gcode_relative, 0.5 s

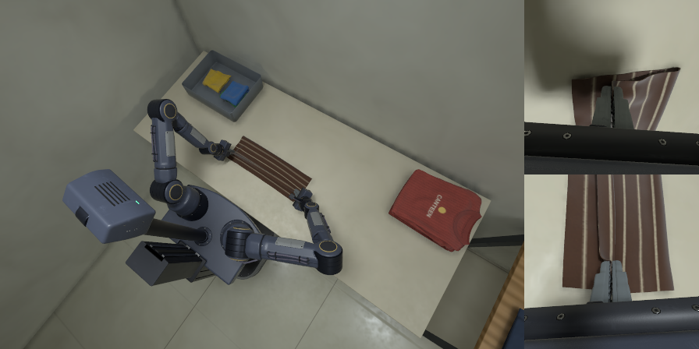R 427 -238 27, 35 57 -74, 91 0 42, 2. L 431 213 26, 41 -14 -90, 91 -1 42, 2. Base. Camera 151 -401 1341, 19 27 -94, 56 -82 -13

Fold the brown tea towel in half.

T1 G91 G1 X-4.7 Y-0.9 Z-1.7 A-0.2 B-1.8 C-0.5 S1.2
T2 G91 G1 X-4.3 Y0.0 Z-1.9 A0.0 B-1.7 C0.0 S0.0
